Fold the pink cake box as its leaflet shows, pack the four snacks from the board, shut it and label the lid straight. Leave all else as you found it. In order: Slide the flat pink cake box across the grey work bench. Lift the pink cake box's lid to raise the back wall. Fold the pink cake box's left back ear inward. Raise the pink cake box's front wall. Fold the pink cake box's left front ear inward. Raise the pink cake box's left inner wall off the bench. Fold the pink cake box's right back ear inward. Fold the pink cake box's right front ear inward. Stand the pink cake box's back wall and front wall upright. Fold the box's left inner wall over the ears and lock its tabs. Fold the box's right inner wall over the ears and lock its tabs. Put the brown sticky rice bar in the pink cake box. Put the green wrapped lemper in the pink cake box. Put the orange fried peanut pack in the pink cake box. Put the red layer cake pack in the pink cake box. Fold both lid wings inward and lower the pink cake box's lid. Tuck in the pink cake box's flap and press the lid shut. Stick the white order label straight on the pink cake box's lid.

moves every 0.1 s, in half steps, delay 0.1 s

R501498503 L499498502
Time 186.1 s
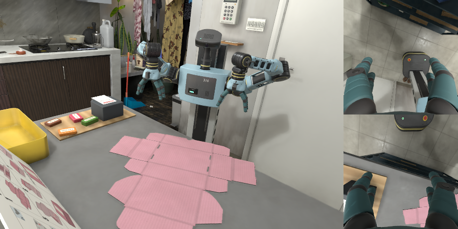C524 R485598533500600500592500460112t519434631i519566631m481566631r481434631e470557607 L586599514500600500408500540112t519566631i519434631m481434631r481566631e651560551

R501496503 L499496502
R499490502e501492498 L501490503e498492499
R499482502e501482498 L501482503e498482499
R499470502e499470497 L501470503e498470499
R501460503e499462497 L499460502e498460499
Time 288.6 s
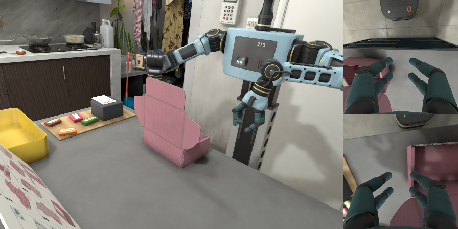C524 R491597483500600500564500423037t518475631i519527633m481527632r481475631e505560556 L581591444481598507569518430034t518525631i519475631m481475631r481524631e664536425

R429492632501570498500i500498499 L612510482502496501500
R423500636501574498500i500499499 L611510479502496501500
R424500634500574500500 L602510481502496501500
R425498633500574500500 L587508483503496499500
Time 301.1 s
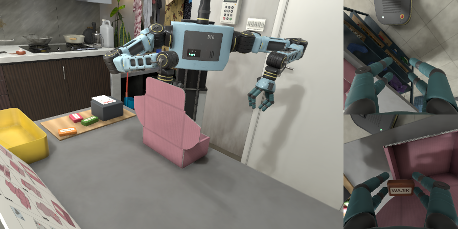C524 R502597469494600497558501418046t518469631i519531631m481536631r481464631e444557519 L613594505480598490598520504034t518525631i519475631m481475631r481524631e673531568

R572512408494474504500m500464488r500536488
R544532443495482502500m500463488r500537488
R518540475496490500500m500462487r500537487
Rr500538487
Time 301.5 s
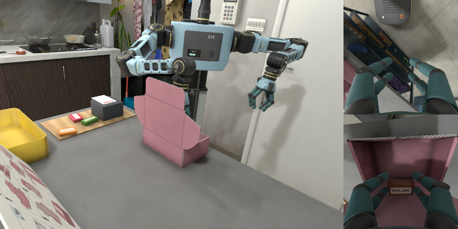C524 R514600454492599494569502428046t518469631i519531631m481536631r481465631e461555508 L614594504480597490598521504034t518525631i519475631m481475631r481524631e673531568

Rm500461486
Rr500539486
Rm500460486
Rr500540486
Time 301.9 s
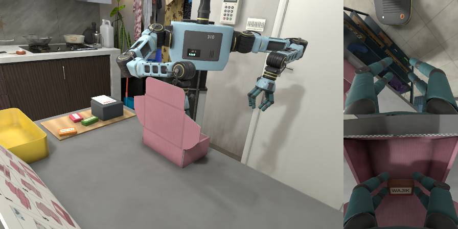C524 R514602453492599493570500428046t518469631i519531631m481536631r481465631e461556508 L613594505480597490598521504034t518525631i519475631m481475631r481524631e673531568

Rm500459486
R496500503m500459485r500541485
R495500502
Rm500458485r500542485
hold
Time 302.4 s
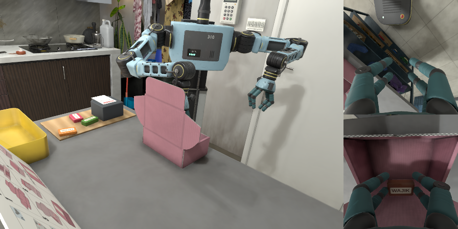C524 R514602453492599493570500428046t518469631i519531631m481535631r481465631e461556508 L613594505480597490598521504034t518525631i519475631m481475631r481524631e673531568

Rm500457485r500543485
Rm500457484r500543484
hold
R497504501
R491528496
R485556491
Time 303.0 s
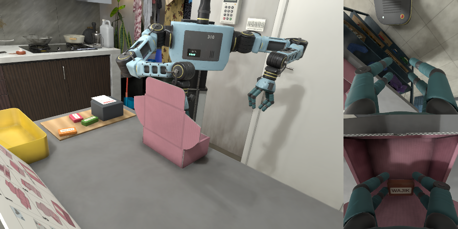C524 R513603453492599493570500428046t518469631i519531631m481535631r481465631e461557508 L613594505480597490598521504034t518525631i519475631m481475631r481524631e673531568

R486578491
R492584494
R496576500
R497560501
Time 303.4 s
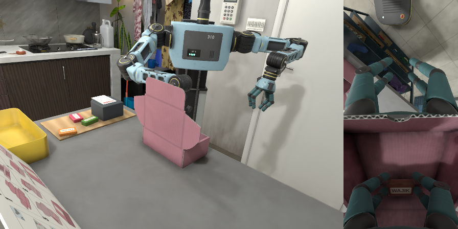C524 R512616451492599493570501428046t518469631i519531631m481535631r481465631e462560510 L613594505480597490598521504034t518525631i519475631m481475631r481524631e673531568

R498540504
R499526502
R499514502
hold
